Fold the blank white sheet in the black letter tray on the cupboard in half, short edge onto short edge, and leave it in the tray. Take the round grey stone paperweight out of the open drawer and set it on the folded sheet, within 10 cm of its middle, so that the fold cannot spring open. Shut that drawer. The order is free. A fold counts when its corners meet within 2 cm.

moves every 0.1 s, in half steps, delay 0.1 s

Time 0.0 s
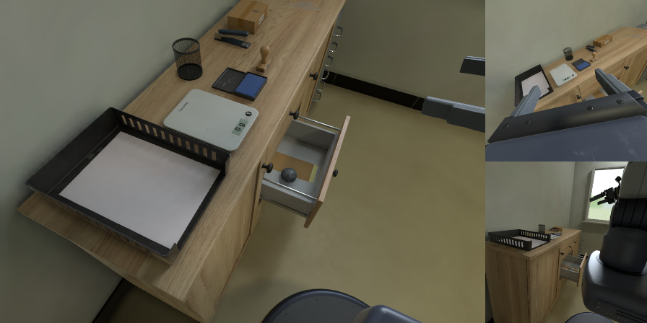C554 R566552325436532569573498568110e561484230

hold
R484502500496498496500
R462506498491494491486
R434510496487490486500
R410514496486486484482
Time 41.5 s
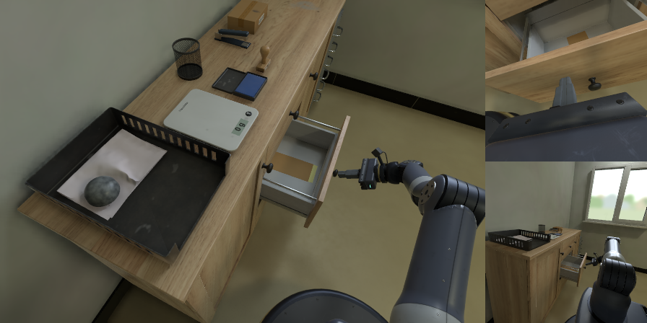C554 R596711392425557533541501591000e610620317

R494502503500502500500
hold
hold
R498498500
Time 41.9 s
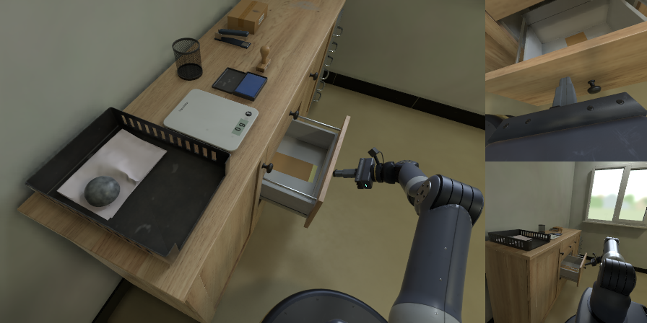C554 R595712394426557534542501591000e608621318

hold
hold
R498500500
hold
R498498500
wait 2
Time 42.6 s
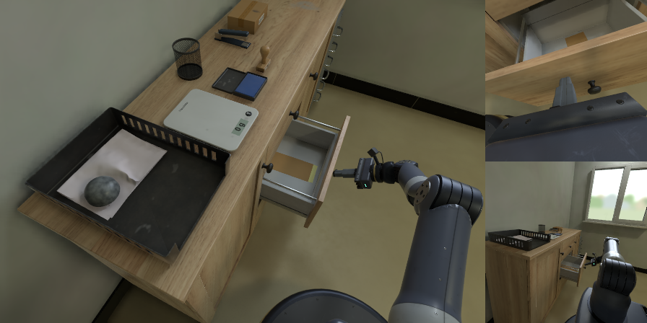C554 R594712394426557534542501591000e608621318

R483500504
R470500513
R462498516
R458498517
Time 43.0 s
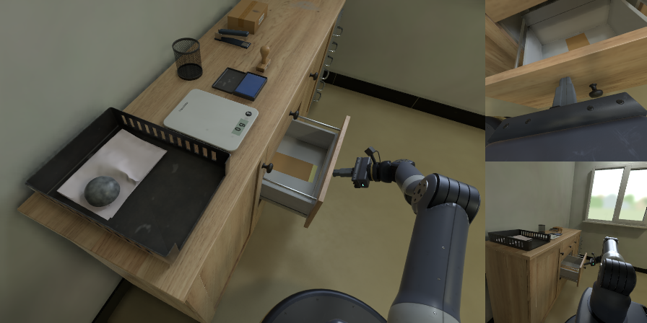C554 R591712395426558534542501591000e606621319

R445498524
R434498529
R428498532
R428498532
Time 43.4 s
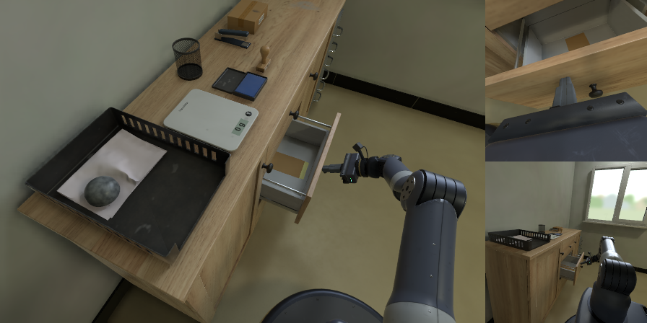C554 R581712400426558534542500591000e600621321

R428498530
R428498530
R428498530
R426498532
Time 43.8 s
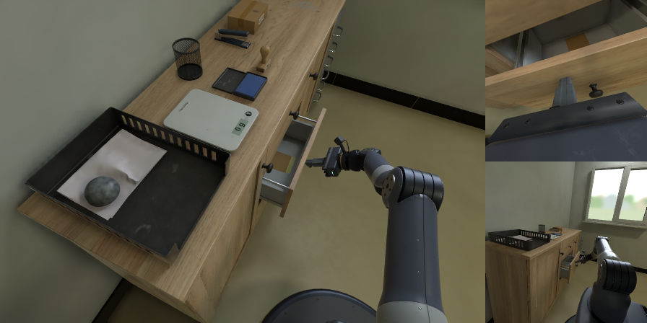C554 R566712407426558534542500591000e591623324

R426498532
R432498528
R445498522
R460498515
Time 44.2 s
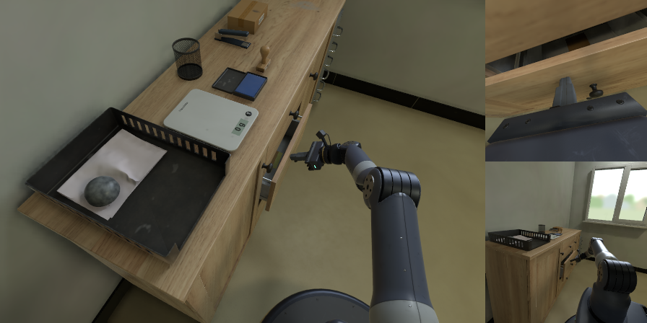C554 R552712413426558534542500591000e583626327

R479498508
hold
R498500500
hold
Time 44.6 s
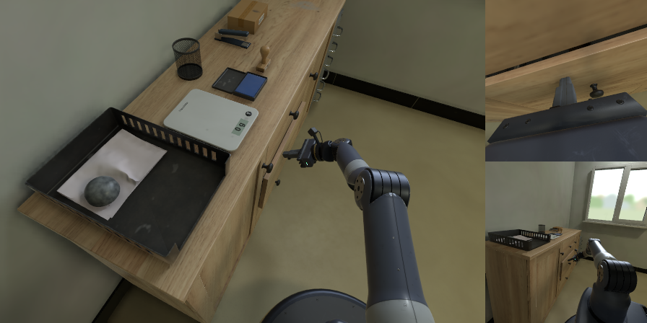C554 R546712416426558534542500591000e579628327

hold
R496500502
R492500503
R487498505
R487498505
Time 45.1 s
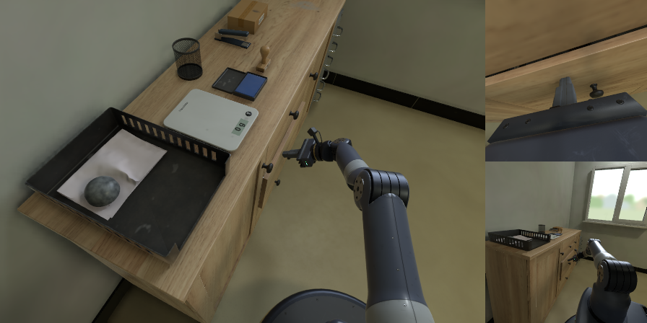C554 R546712416426558534542500591000e579629327

R487498505
R490498503
R490498503
R489498505
